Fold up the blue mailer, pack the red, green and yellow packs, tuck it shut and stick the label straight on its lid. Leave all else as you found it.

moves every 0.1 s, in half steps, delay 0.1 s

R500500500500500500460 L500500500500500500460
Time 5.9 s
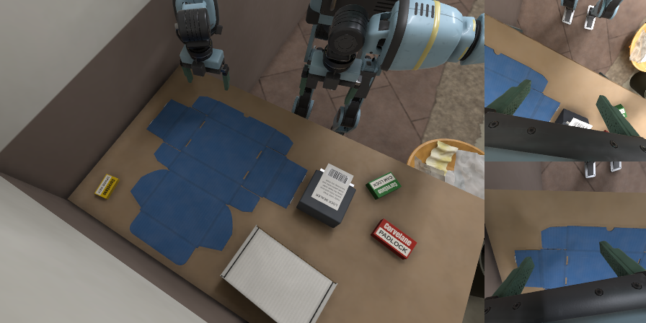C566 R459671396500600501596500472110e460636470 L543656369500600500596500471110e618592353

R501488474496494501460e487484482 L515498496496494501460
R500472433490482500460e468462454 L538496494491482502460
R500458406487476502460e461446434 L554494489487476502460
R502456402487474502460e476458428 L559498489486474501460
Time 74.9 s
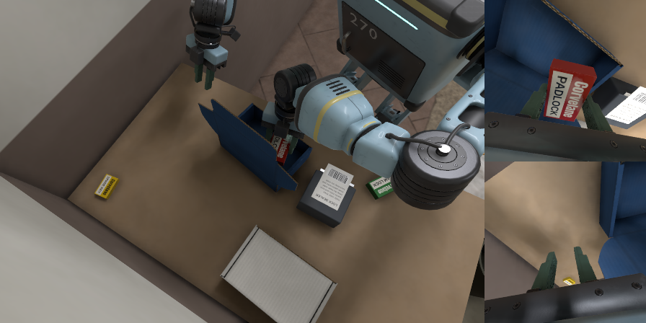C566 R457662388477594475573500431030e477643470 L510673341490597477591499458055e560599294

L418498564501538502500
L432516553500532500500
L449538538498524501500
L471538522501514502500
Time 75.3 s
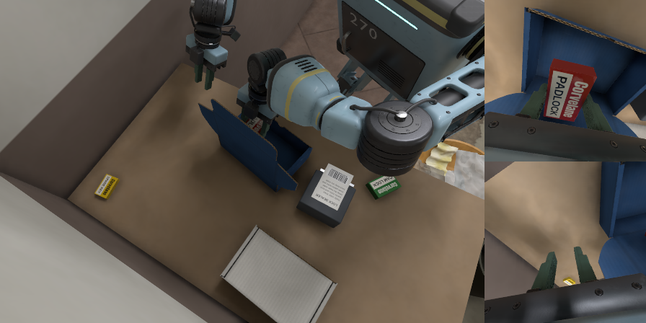C566 R457662388477594475573500431030e477643470 L493674355484597480576499435055e550601308

hold
hold
hold
L500532500
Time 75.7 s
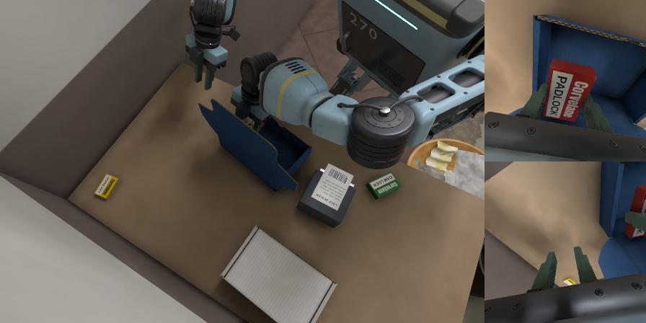C566 R457662387477594475573500431030e477643470 L489679358482597482572500430055e548604312

L500564500
L501580502
L500574500
L502562499
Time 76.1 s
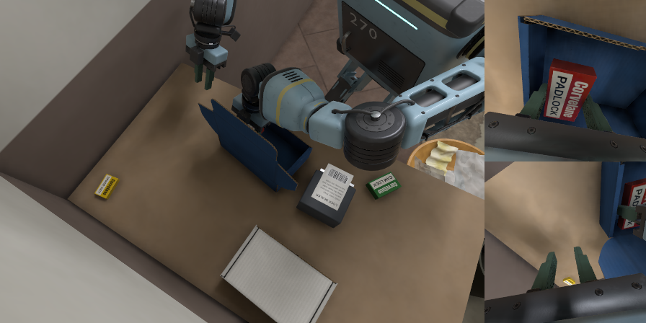C566 R457662388477594475573500431030e477643470 L489690358482597482572500431055e548611313

L500540500498500501500
L500518500
hold
hold
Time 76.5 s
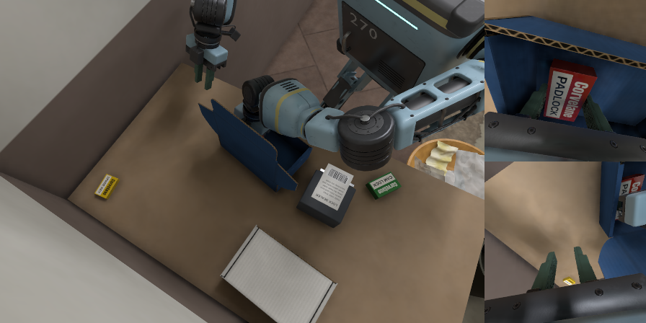C566 R457661388477594475573500431030e477643470 L489699358482597481572500431055e547616316

hold
R500500500500500500527 L500504500500500500510
L500504500500500500509
hold
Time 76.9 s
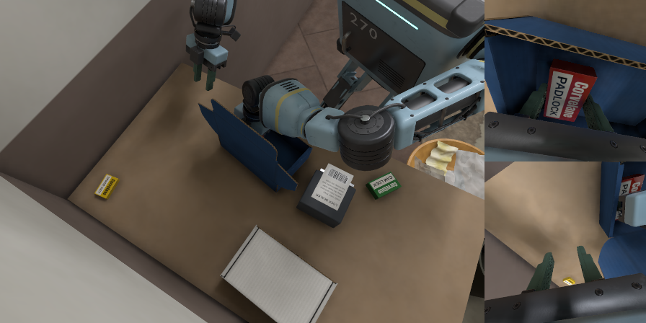C566 R457662388477594475573500431047e477643470 L489700358482597481572500431064e547616316

hold
R493500500 L500494500
R458508507498506501500 L500462500
R421518511498512504500 L500428500
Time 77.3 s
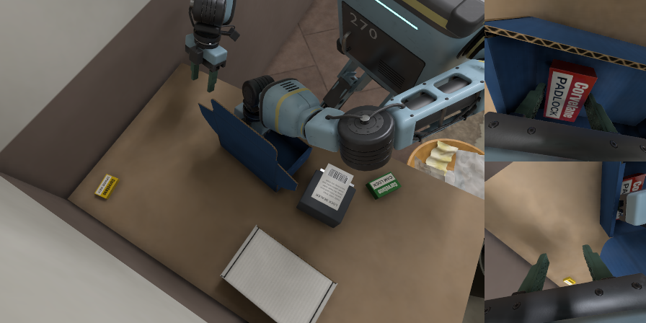C566 R456662388476594475573500431057e477643470 L489699358482597481572500431064e547617316

R404524514498514504500 L503412498
R401522514497514502500 L511414494502504499500
R401520514497514502500 L536434475502516496500
R401522514498514504500 L565458454501528494500
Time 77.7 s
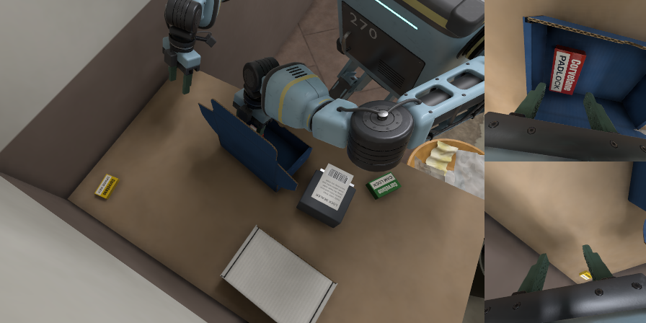C566 R436666391472593476565500424057e477642471 L491681357482597482570500429064e548606311

R401522514498516504500 L583476441502534496500
R408518514498514504500 L591488438502536496500
R443510507500508503500 L592494439501536494500
L590494440501538494500e582476426
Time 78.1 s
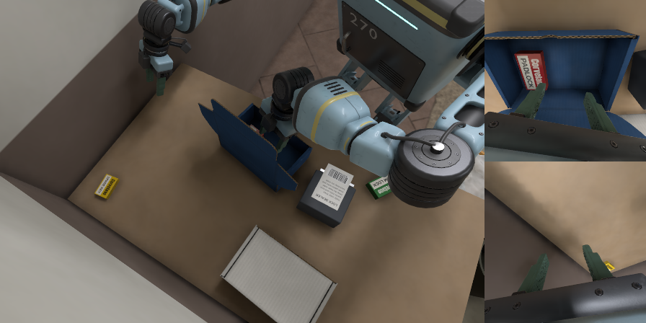C566 R416671394468592478557500418057e475641467 L509676345481597488550499414064e561600293

R499500498 L592492439501538494500
L593494438501538494500
L593494438501536494500
R500500500 L592492436501536494500
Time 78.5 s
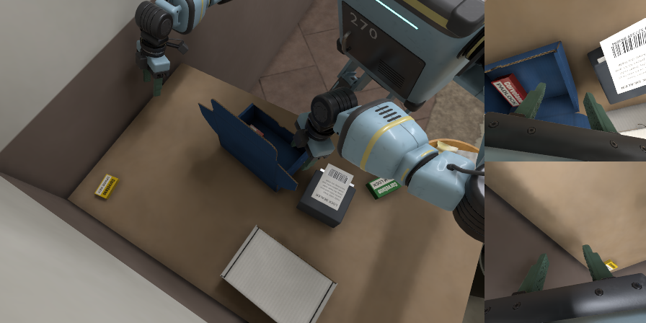C566 R415671394468592478557500418057e475641466 L529674332481598494524499403064e580596278

L592492439502538493500e621484458
L592492439502538493500e626486468
L592492439501536494500e633496478
L586494441499534496500e627502490
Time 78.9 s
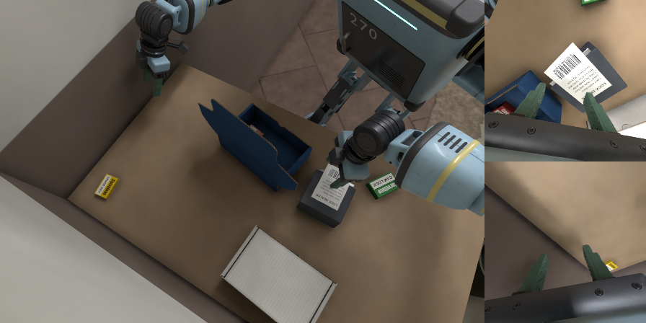C566 R415671394468592478557500418057e475641466 L548672318484599501497500400064e607593269

L555498464499522496500
hold
L499500498
hold
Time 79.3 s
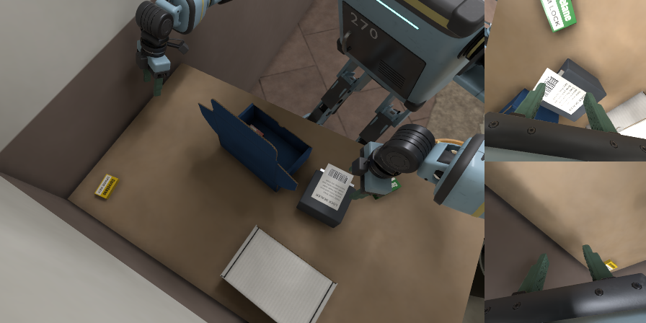C566 R415671394468592478557500418057e475641466 L558672312486599502483500401064e625593267

L500500500 B500499501
B500497507
B501494519
B503489534
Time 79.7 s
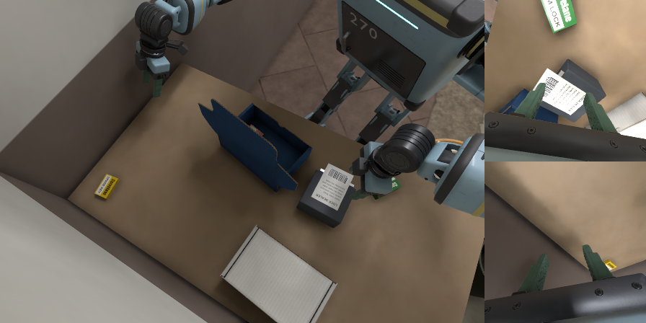C566 R415671392468592478558500418057e474641466 L559672312486599502485500401064e626593268

B504484547
B505480557
B505477565
B506476571
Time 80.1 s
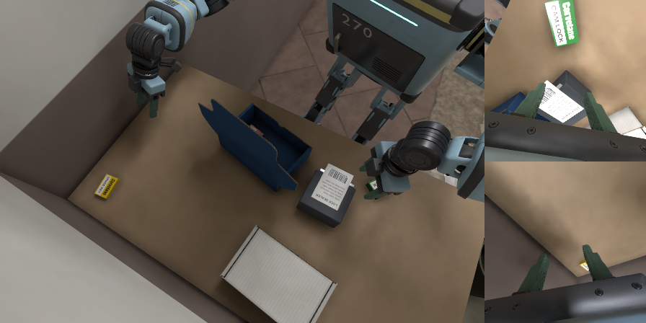C566 R413671370472592473569500428057e463641454 L568672312486599500500500400064e639593277

B506475575
B507475575
B507475573
B506477566
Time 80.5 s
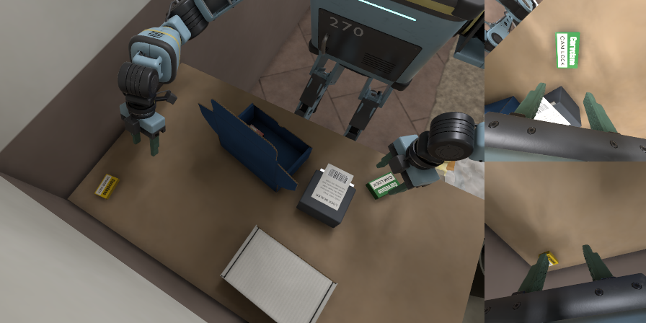C566 R418671337478592468583500445057e448641430 L581672315486599497522500402064e658593296

B505480559
B504484548
B503488537
B501492523
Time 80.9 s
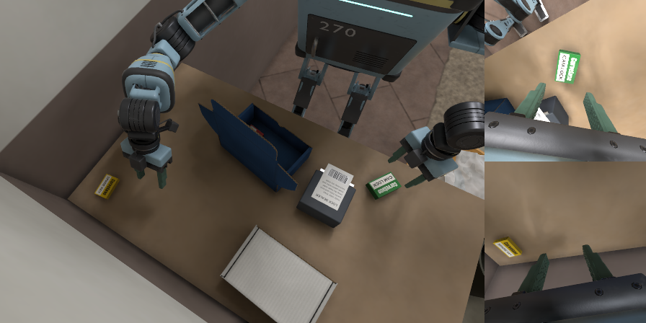C566 R425671314484592465591500459057e439641409 L590672319487599495538500407064e670593315

B500497510
hold
hold
hold
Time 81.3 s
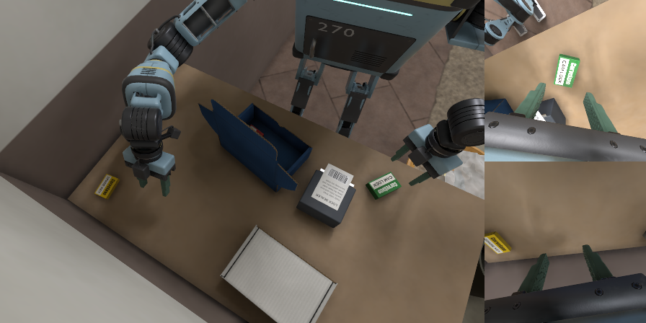C566 R427671310485592464593500462057e438641404 L592672320487599494541500409064e672593319

hold
hold
hold
hold
R464508512 L499536498
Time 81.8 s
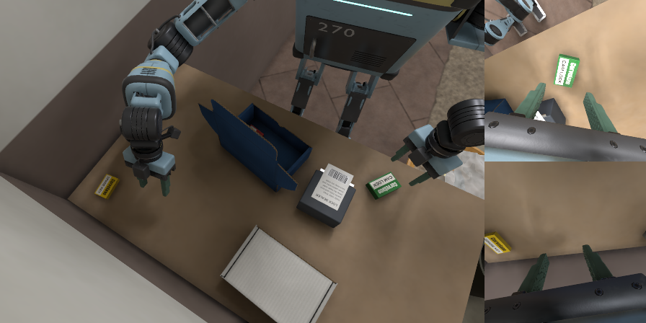C566 R427671310485592464593500462057e438641404 L592672320487599494541500409064e672593319

R426516525 L495570496
R407518529500502500500 L495584496
R409516528 L495580496
R412518529 L496572498e476530485
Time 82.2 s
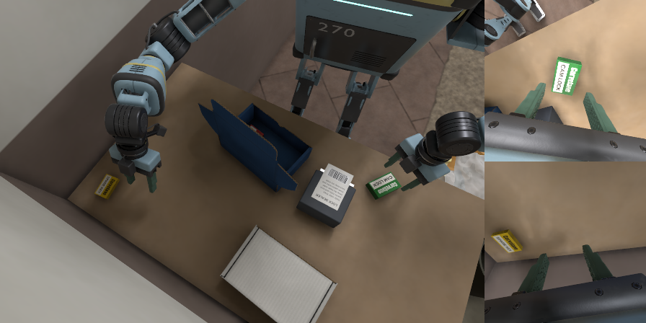C566 R415674314485592464592500462057e436639408 L591683320487599495541500409064e669599317

R411518531 L496560498
R413516530500502500500 L496548498
R410518530 L496542498
R412516529 L499524498
